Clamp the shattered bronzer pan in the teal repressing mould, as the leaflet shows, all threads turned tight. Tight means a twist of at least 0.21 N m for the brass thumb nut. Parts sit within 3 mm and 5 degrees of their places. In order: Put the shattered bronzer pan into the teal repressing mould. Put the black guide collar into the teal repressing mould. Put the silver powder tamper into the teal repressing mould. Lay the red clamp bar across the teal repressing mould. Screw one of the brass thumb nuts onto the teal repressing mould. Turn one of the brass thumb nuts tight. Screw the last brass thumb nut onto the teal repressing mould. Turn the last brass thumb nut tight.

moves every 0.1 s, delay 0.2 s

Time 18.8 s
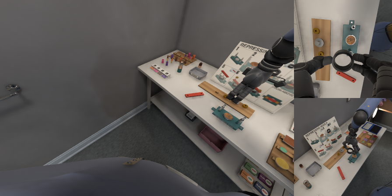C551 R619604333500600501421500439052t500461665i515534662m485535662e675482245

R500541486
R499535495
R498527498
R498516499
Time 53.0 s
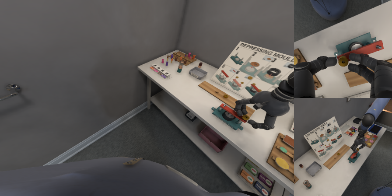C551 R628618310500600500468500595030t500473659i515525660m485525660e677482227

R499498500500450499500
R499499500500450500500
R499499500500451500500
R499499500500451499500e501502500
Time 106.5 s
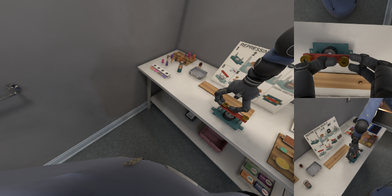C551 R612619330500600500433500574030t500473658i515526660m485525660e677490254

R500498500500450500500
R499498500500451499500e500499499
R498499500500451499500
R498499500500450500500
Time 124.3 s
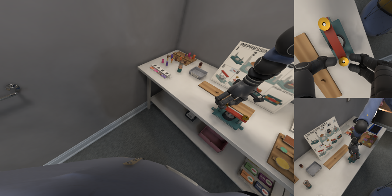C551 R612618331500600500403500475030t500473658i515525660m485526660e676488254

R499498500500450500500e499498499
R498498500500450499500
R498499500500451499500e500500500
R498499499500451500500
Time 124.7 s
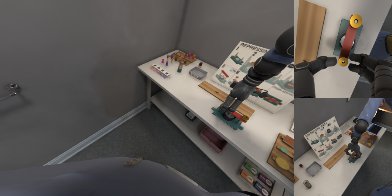C551 R612618331499600500444500417030t500473658i515525660m485526660e676487254

R499499499500451500500
R499498499500450500500e500498499
R498498499500450499500
R498498500500450500500e500500500
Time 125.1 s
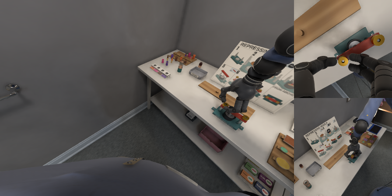C551 R612618331500600500512500401030t500473658i515525660m485526660e674485254

R498498500500451500500
R499499499500451500500
R499499499500450499500e500499499
R499499499500450499500
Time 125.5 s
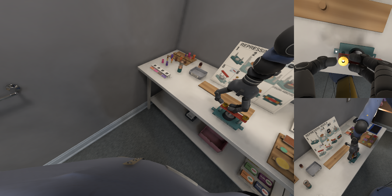C551 R612618331500600500574500433030t500473658i515525660m485526660e674484255

R499498499500451500500
R499498499500451500500e500499498
R499498499500451500500
R499499499500450500500
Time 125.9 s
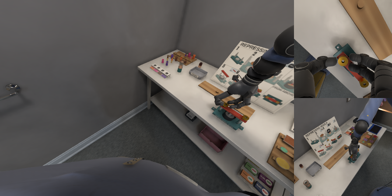C551 R612618331500600500600500499030t500473658i515525660m485526660e672482255

R499499499500461500500e500500499
R499498499500481499500
R499498499500495500500
hold
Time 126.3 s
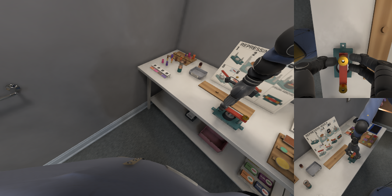C551 R612618331500600500579500561030t500473658i515525660m485526660e671480255

R499499499500500500500
hold
Rt500505500i500495500m500495500
hold
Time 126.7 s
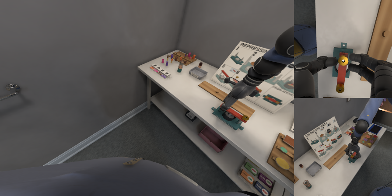C551 R612618330500600500576500565030t500473658i515525660m485526660e671480254

Ri500495500
R498499500500501500500t500498500i500495500m500495500
Ri500495500m500495500
Ri500500501
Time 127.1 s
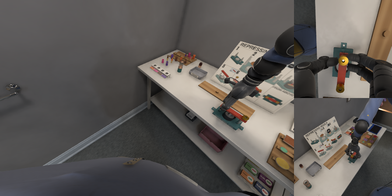C551 R612618330500600500576500565022t500477659i515521660m485521660e671480255

R499498499500502500500i500501500m500495500
R499498499500505500500t500504499i500498499m500499499
R498499499500516500500t500507498i500495498m500496498
R498499499500533500500t500510496i500492496m500495496e504507500
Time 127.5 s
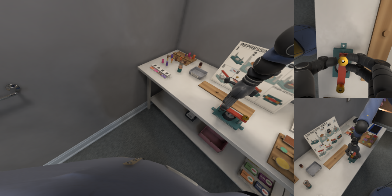C551 R612618331500600500577500563021t500474659i515519660m485518660e671480255

R498499499500545500500t500505498i500495498m500496498
R499499499500549500500t500505498i500494497m500494497
R499499499500550500500t500506497i500493497m500493497e505508499
R499499499500550500500
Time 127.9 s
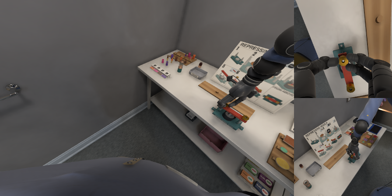C551 R612618331500600500596500527017t500478658i515518660m485518660e672481255

R499499499501550500500e506509498
R499499499501550500500
R499499500500550500500e505508499
R499499500500549500500
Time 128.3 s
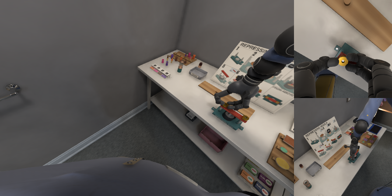C551 R612618331500600500590500457017t500478658i515518660m485517660e673483255

R499499500500549500500
R499499500500550500500e505508498
R499499500500550500500
R499499499501550500500
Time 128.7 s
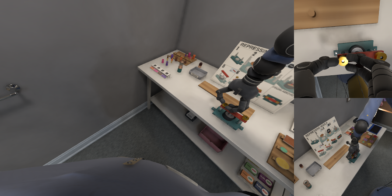C551 R612618331500600500540500408017t500478658i515517660m485517660e674484255

R499499499501549500500e505508498
R500499499500549500500
R500499499500550500500e505508499
R499499499500550500500
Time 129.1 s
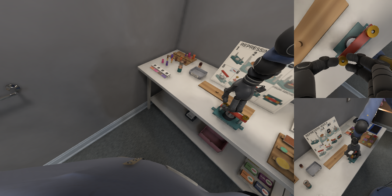C551 R612618331500600500470500405017t500478658i515517660m485517660e675486254

R500499499501549500500
R500499499500549500500e504508498
R500499499500549500500
R500499499500550500500
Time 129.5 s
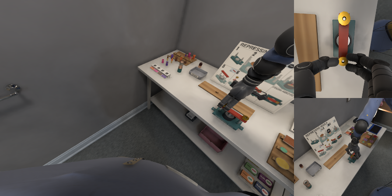C551 R612618331500600500414500448017t500478658i515517660m485518660e676488254

R499499499500550500500e504507499
R499499499500549500500
R500499499500549500500
R499499499500550500500e504506499
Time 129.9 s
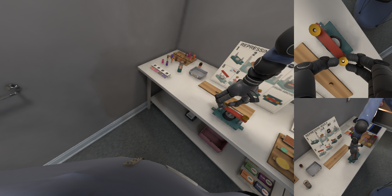C551 R612618331500600500402500518017t500478657i515518660m485518660e677490254

R499499498500549500500
R499499498500549500500
R499499498500549500500e503507499
R499499498500550500500
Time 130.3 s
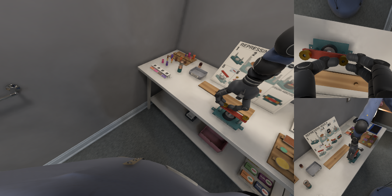C551 R612619331500600500437500578017t500478657i515518660m485518660e678491254

R499499498500550500500e504508499
R499499499500546500500
R499499499500529500500
R499499498500511500500
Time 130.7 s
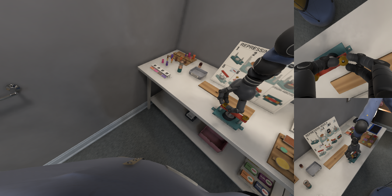C551 R612618331500600500504500600017t500479657i515518660m485518660e678493254

Rt500505499i500492496m500493496
hold
R499499499500500500500
hold
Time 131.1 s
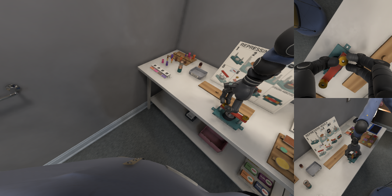C551 R612619331500600500530500595017t500478658i515518660m485518660e679493254

hold
hold
R499499499500500500500
hold
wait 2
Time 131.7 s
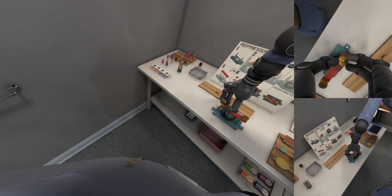C551 R612619331500600500531500595017t500478658i515518660m485518660e679493254

Rt500505498i500493496
Rt500502499i500497498m500497498
R499499498500498499500t500499500i500501500m500501500
R499499498500495499500t500498500i500502500m500502500
R499499498500490500500t500497500i500503500m500503500
R499499499500476500500t500496500i500504500m500504500
R499499499500460500500t500496500i500506500m500506500e501501498
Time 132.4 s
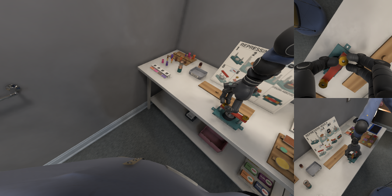C551 R612619330500600500528500596019t500477658i515519660m485519660e678493255

R499498500500452500500t500498501i500506500
R499498500500451500500i500503500e501501498
R499498500500451499500m500501500
R499499499500451499500e501501499
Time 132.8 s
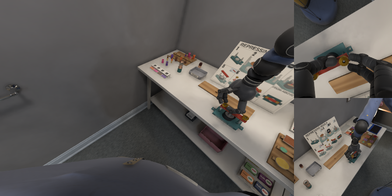C551 R612619330500600500480500598029t500473658i515525660m485524660e678492254

R499499500500451500500
R500499500500451500500
R500498500500451499500e500499499
R498498500500451499500
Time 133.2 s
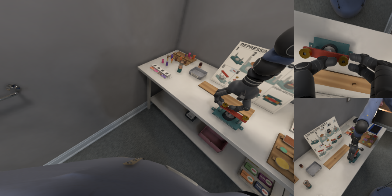C551 R612619330500600500421500561030t500473659i515526660m485525660e678491254

R498499500500451500500
R499499500500451500500e500500498
R499498499500451499500
R499498499500451499500e500500500
